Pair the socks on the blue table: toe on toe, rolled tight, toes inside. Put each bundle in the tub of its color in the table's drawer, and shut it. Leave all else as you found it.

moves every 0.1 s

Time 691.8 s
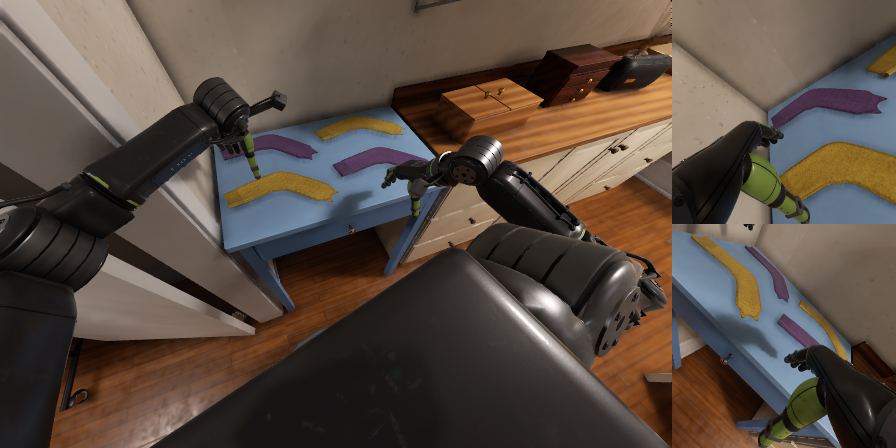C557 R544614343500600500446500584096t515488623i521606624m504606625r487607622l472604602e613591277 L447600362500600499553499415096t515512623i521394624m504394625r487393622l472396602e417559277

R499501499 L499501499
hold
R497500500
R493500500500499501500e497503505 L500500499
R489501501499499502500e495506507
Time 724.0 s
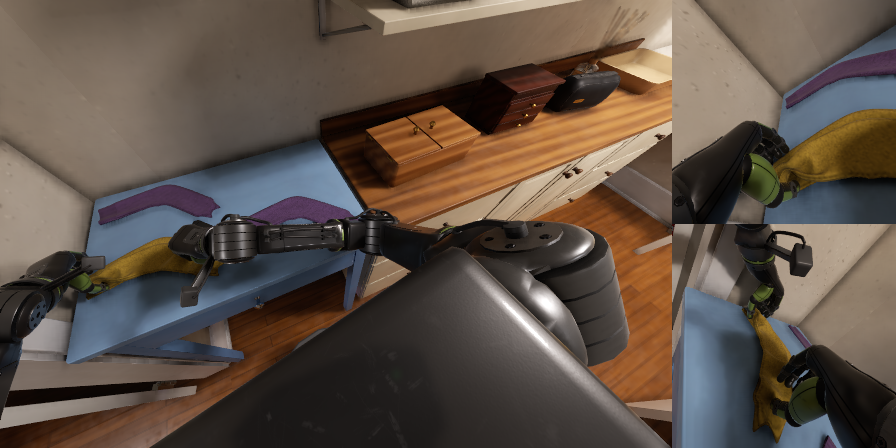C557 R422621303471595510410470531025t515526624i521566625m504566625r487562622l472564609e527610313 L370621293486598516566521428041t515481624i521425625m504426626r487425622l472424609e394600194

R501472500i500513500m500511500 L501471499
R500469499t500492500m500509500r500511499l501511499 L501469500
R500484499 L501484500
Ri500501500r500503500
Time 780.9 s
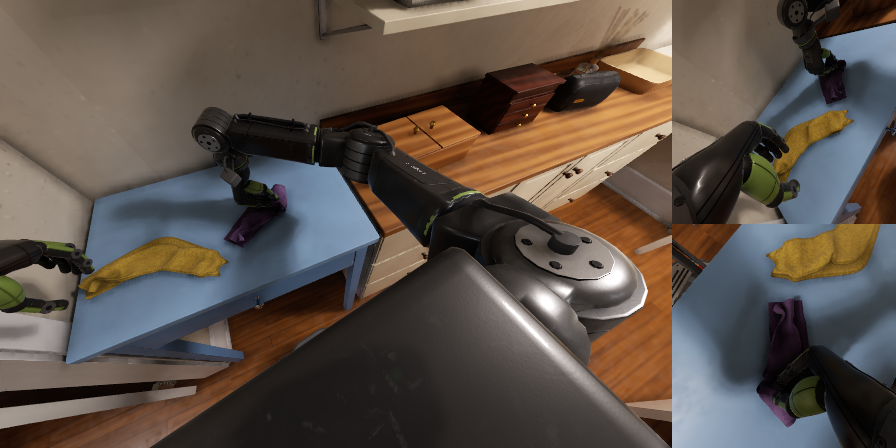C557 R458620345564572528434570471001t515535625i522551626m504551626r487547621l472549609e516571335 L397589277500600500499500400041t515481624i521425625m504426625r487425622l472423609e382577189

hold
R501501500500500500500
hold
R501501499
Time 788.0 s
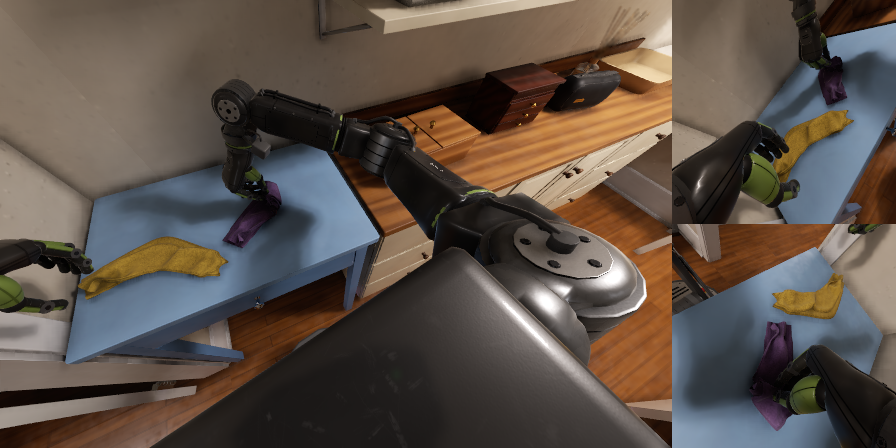C557 R454612343532591526428541444000t515538626i521554626m504551627r487547622l472549609e528573338 L397589277500600500499500400041t515481624i521425625m504426625r487425622l472423609e381577189

R486516479511483488500
R488520479511483488500
R489523481510483490500
R494515489507489494500
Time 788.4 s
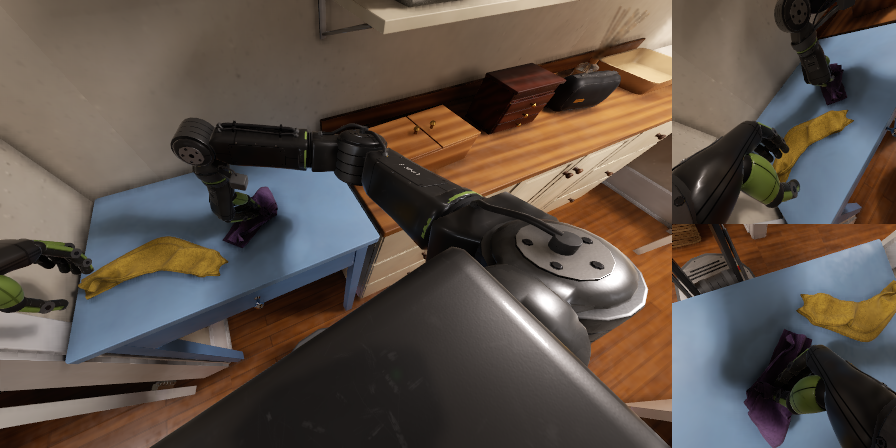C557 R448620336537579549452561437000t516538625i521554626m504551627r487547622l472549609e514572334 L397589278500600500499500400041t515481624i521425625m504426625r487425622l472423609e382577189

R499505496
hold
hold
hold
R500501499i499492497
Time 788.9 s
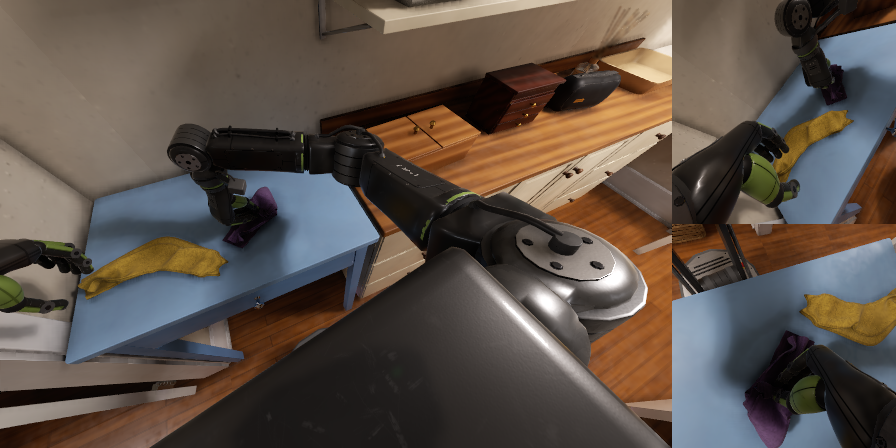C557 R448620336537579550453562437000t516538625i521554626m504551627r487547622l472549609e513573333 L397589277500600500499500400041t515481624i521425625m504426625r487425622l472423609e382577189

R500500498t500509496i499497498m500500498r500505501l499505501
R500499498499500501500t500497499i500508500m500510500r500511500l499511501
R499497497498500502500t499488499i500516500m500518500r499519500l499517500
R499495496497500503500t499486500i500513499m500515499r500513500l501517500
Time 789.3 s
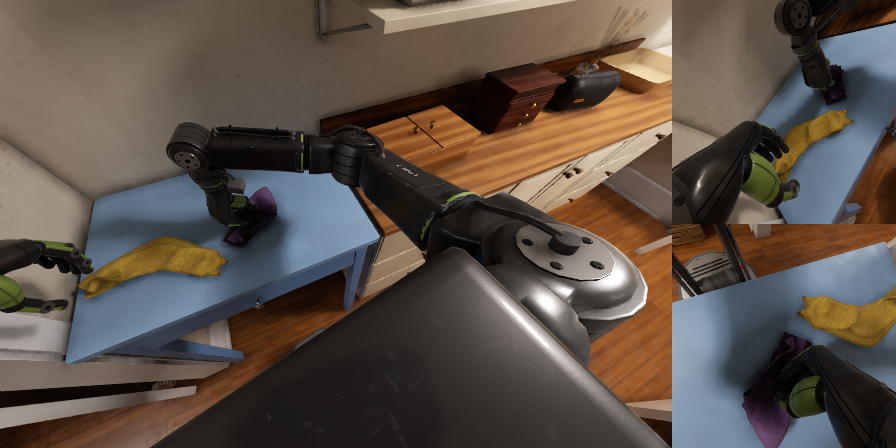C557 R447619335536580549452560436010t515535624i521561626m504560626r487558622l471560610e513573333 L397589277500600500499500400041t515481624i521425625m504426625r487425622l472423609e382577189

R498492496494500504500r501509500l501510499e504496503
R499488497489500508500m500502499r501505500l501505499
R502483500485500511500t500499500
R508482508482500514500
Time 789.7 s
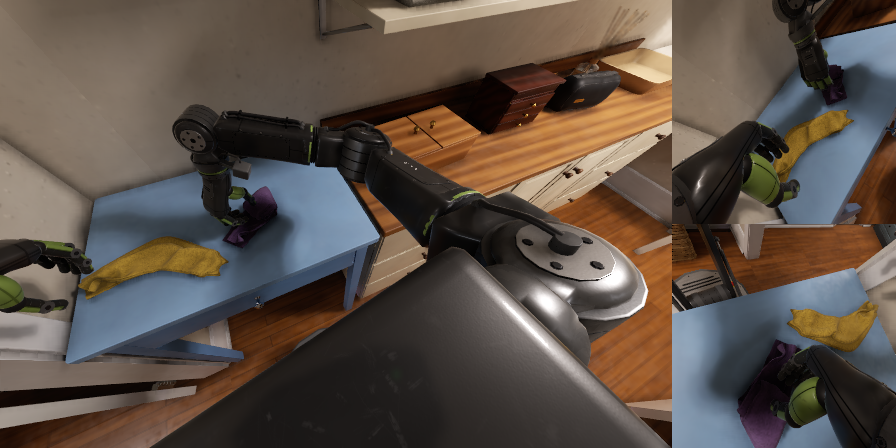C557 R447614333526590535447544428029t515525625i521569625m504569625r488568622l472570609e517572335 L397589278500600500499500400041t515481624i521425625m504426625r487425622l472423609e382577189

R513484516479500517500i500499500
R519489524476500518500
R524493530475500518500
R526497533475500518500
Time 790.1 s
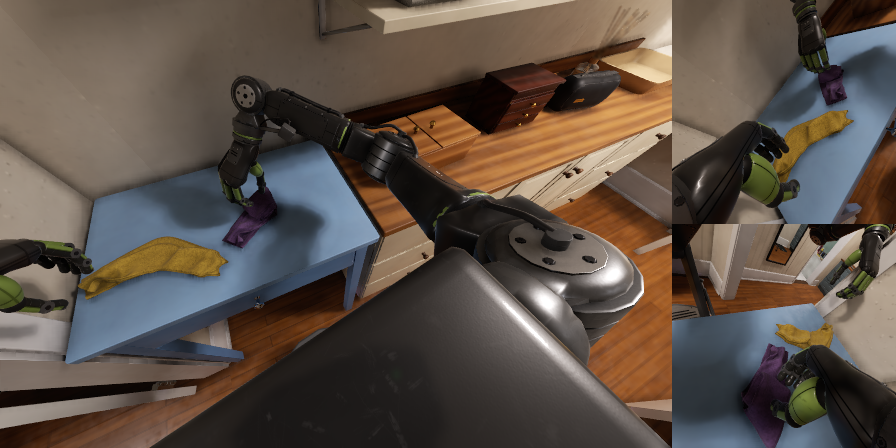C557 R453608342501600501441501419028t515525624i521568625m504568625r488569622l472571609e531577338 L397589277500600500499500400041t515481624i521425625m504426625r487425622l472423609e381577189

R525500531477500517500
R516501519486501511500
hold
hold
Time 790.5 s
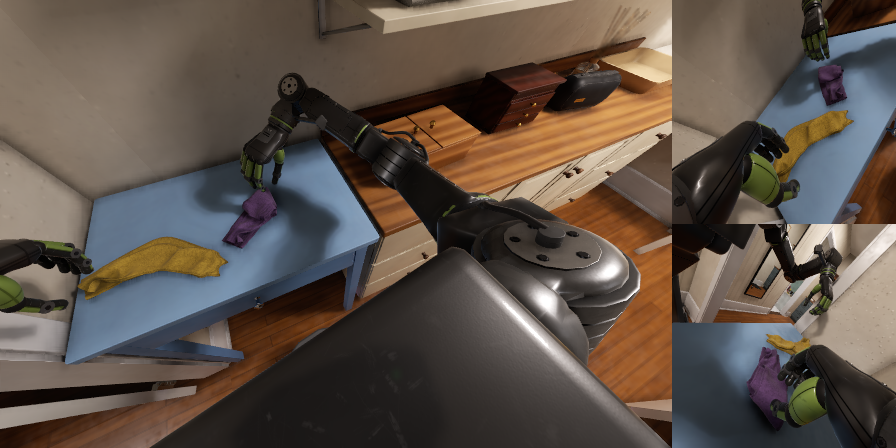C557 R459608350483596479442473423028t515525624i521568625m504568625r488569622l472571609e536580337 L397589277500600500499500400041t515481624i521425625m504426625r487425622l472423609e381577188

hold
R501508502493502505500t500494500i500507500m500506500r500506500l500506500
R501515504486503511500t500493500m500507500r500507500l500507500
R500519503487503511500
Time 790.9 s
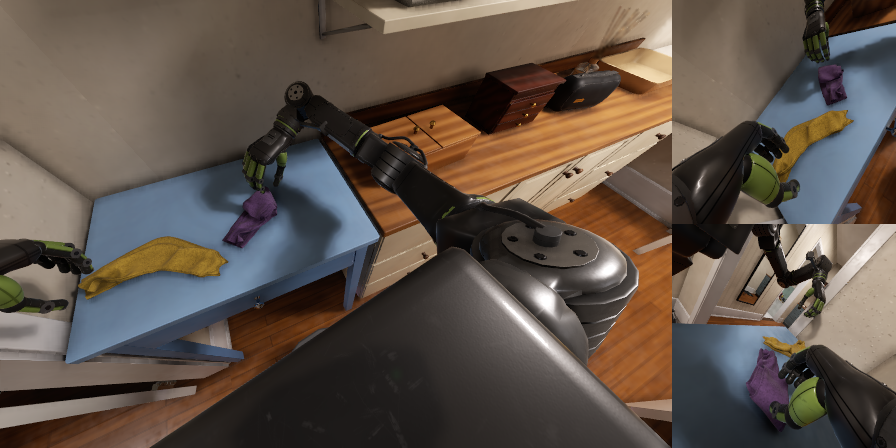C557 R458610350476592469443461428037t514521625i521573625m504573625r488573622l472576609e535583336 L397589277500600500499500400041t515481624i521425625m504426625r487425622l472423609e381577189

R499520501491503508500
R499521499495502504500
R499520497
R500512498499500500500
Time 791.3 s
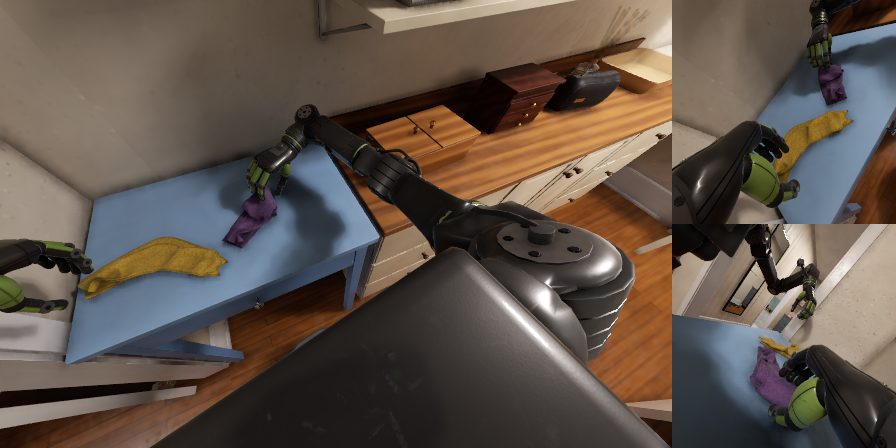C557 R457619350468587462445450433042t514518624i521575625m504575625r488575622l472578609e533588333 L397589277500600500499500400041t515481624i521425625m504426625r487425622l472423609e381577189

R501505499
hold
hold
Rt501506500i500496500m500495500r500494500l500494500
R500502499
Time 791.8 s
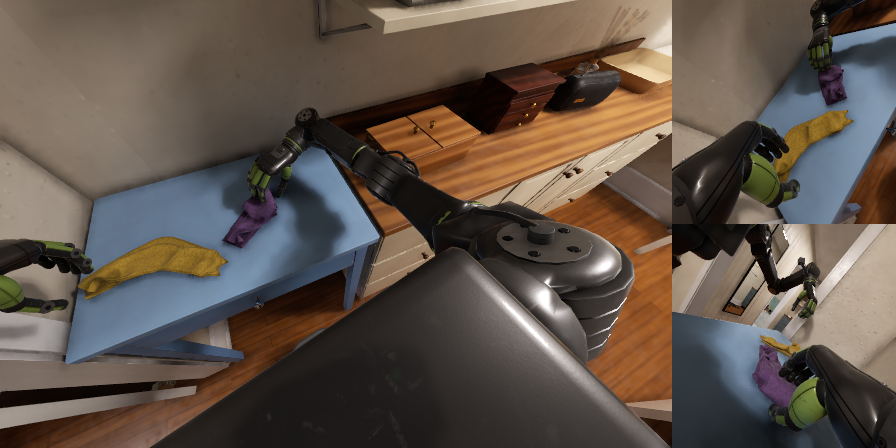C557 R457620350468586461445450434040t515520624i521574625m504574625r488574622l472576609e533588333 L397589277500600500499500400041t515481624i521425625m504426625r487425622l472423609e381577189

R500503499r500494500l500494500
Rt500505500i500496500m500495500r500494500l500495500
R500502498r500494500l500495500
R500502498t500504500i500496500m500495500r500494500l500495500
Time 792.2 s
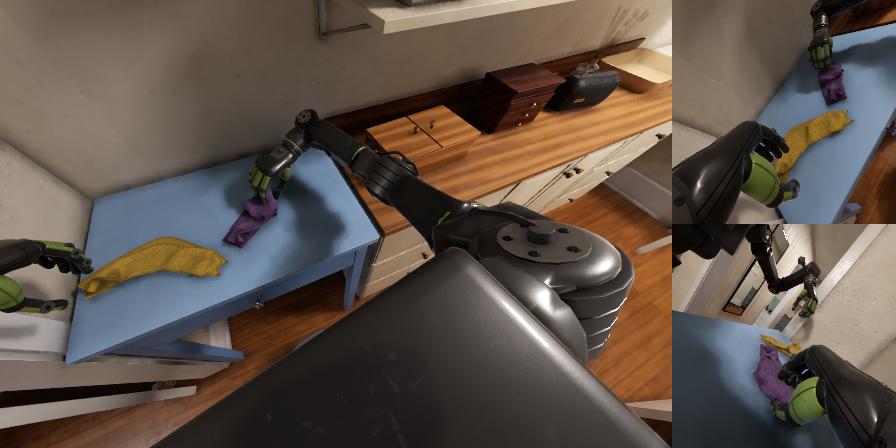C557 R457620350468586461445450434027t515526625i521569625m504568625r488566622l472569609e532588333 L397589277500600500499500400041t515481624i521425625m504426625r487425622l472423609e381577189

R500502499t500505500i500496500m500495500r500494500l501495500
R500502499m500495500r500494500l501495500
R500502498t500505500i500496500m500495500r500494500l500495500
R500503498t500505500i500496500m500495500r500494499l500496500
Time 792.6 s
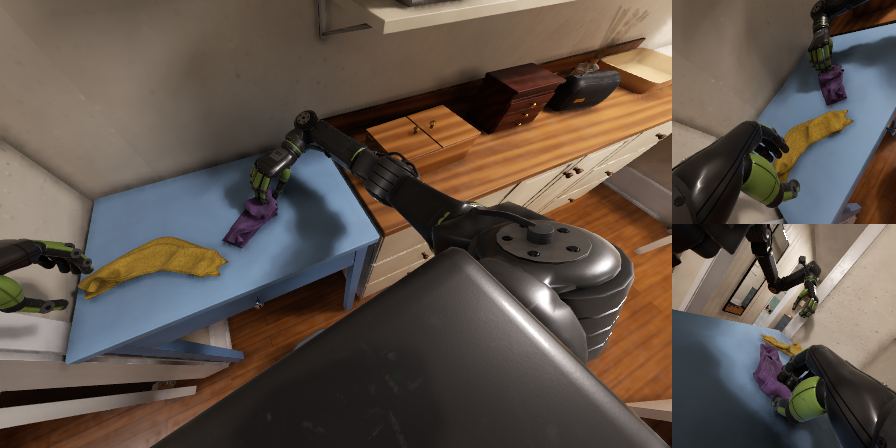C557 R456621349468586461445450434019t515530625i521566625m504563625r488559622l473563609e532588333 L397589277500600500499500400041t515481624i521425625m504426625r487425622l472423609e381577189

Rt500505500i500496500m500495500r500494499l500495500
R500502499t500505500i500496500m500495500r500494500l500495500
R500503499t500506500i500495500m500494500l500495500
R500503498t500507499i500495500m500494499r500495500l500495500
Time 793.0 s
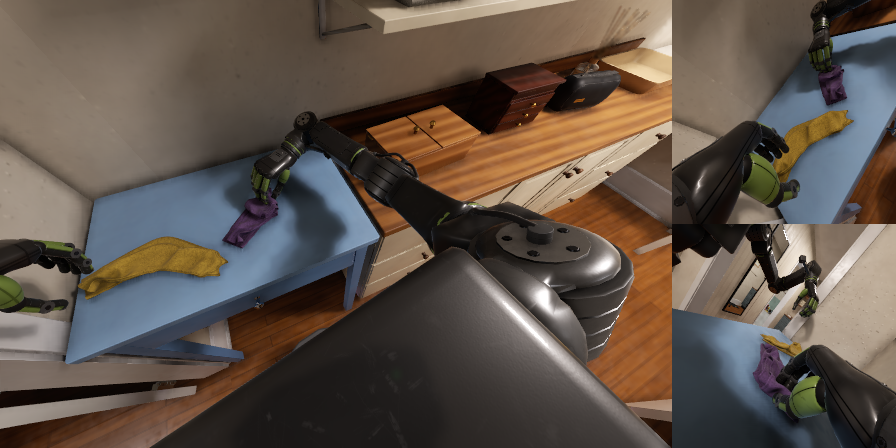C557 R456622349468586461445450434010t515535625i521561626m504558626r487551622l472556609e532589332 L397589277500600500499500400041t515481624i521425625m504426625r487425622l472423609e381577189

R500503498t500507499i500494500m500493499r500495500l500495500
R500503498t500503499i500493500m501492499l500495500
Ri500492499m501497499l500496500
R500502498502500499500i500490499
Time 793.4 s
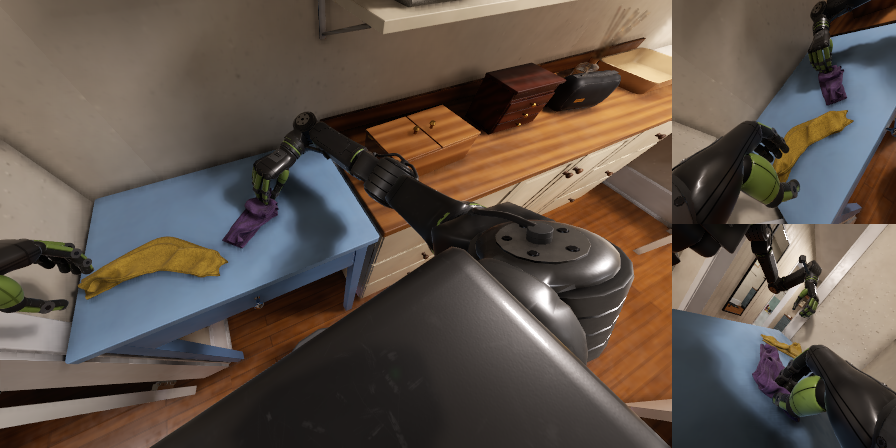C557 R455621349468586461445450434007t515535626i521558627m504556627r487547622l472550609e532589332 L397589278500600500499500400041t515481624i521425625m504426625r487425622l472423609e381577189

R499496496508498494500t501506499i499494499m500495498e505494504
R497488494515495488500t501511497i499493498m500494498e504486507
R495484493519494486500t501516495i499492496m500493497e499482509
R494484492519494486500t501518494i499491496m500493497e495481508
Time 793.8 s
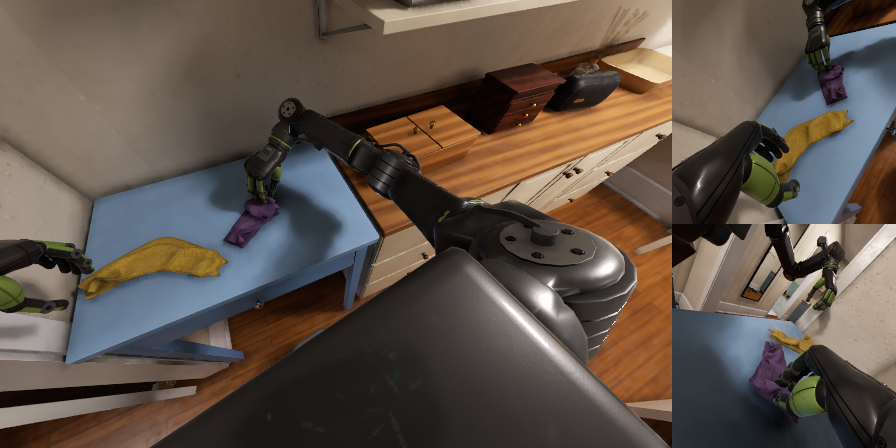C557 R455618347480595475443468424005t515535626i521555627m504554627r487547622l472549609e533584335 L397589277500600500499500400041t515481624i521425625m504426625r487425622l472423609e381577188

R491485489519494487500
R489487485519493488500
R487491481519491489500
R486494478519490489500
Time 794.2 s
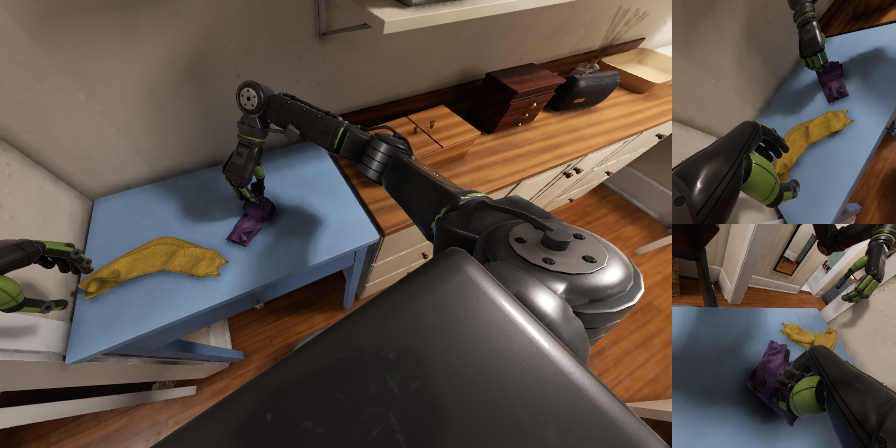C557 R451612342503600507450507413004t515536625i521555626m503553626r487547622l472549609e526576337 L397589277500600500499500400041t515481624i521425625m504426625r487425622l472423609e381577189

R487498477519490490500
R490502475519490491500
R493508474520490492500
R495513474520489493500
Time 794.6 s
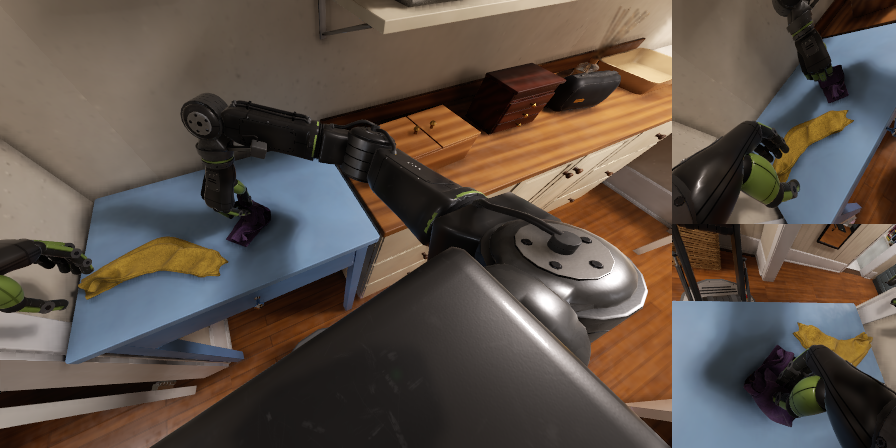C557 R446613333513592538467540414003t515536625i521555626m503553626r487547622l472549609e517572335 L397589277500600500499500400041t515481624i521425625m504426625r487425622l472423609e382577189

R496519473519488493500
R496522475517488495500
R498515485510493497500
R500506495
